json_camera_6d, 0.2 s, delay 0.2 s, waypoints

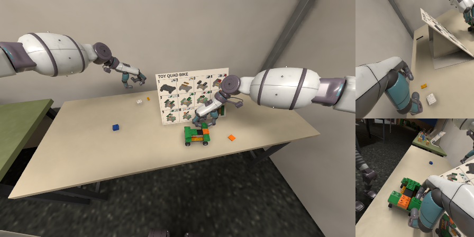R 146 42 664, 6 77 64, -100 6 2, 13, tips 24 34 134, 26 80 135, 9 55 79. L -274 -211 782, 0 62 78, -86 40 -32, 25, tips 24 -26 133, 25 -90 135, 9 -54 92. Base. Head 6 51. Camera 608, 0 -63 -77
{"right": {"position": [0.146, 0.042, 0.664], "rotation": [0.016, 0.636, -0.771, -0.998, 0.055, 0.025], "gripper": 0.013, "thumb": [0.024, 0.034, 0.134], "index": [0.026, 0.080, 0.135], "middle": [0.009, 0.055, 0.079]}, "left": {"position": [-0.274, -0.211, 0.782], "rotation": [0.508, 0.673, -0.539, -0.862, 0.398, -0.315], "gripper": 0.025, "thumb": [0.024, -0.026, 0.133], "index": [0.025, -0.090, 0.135], "middle": [0.009, -0.054, 0.092]}, "base": [0.000, 0.000, 0.000], "head": [0.109, 0.885]}

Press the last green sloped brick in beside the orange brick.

{"right": {"position": [0.146, 0.048, 0.669], "rotation": [0.016, 0.624, -0.782, -0.998, 0.056, 0.024], "gripper": 0.000, "thumb": [0.025, 0.047, 0.128], "index": [0.028, 0.068, 0.129], "middle": [0.009, 0.055, 0.079]}, "left": {"position": [-0.273, -0.211, 0.781], "rotation": [0.500, 0.674, -0.543, -0.866, 0.394, -0.308], "gripper": 0.025, "thumb": [0.024, -0.026, 0.133], "index": [0.024, -0.090, 0.135], "middle": [0.009, -0.054, 0.092]}, "base": [0.000, 0.000, 0.000], "head": [0.102, 0.886]}
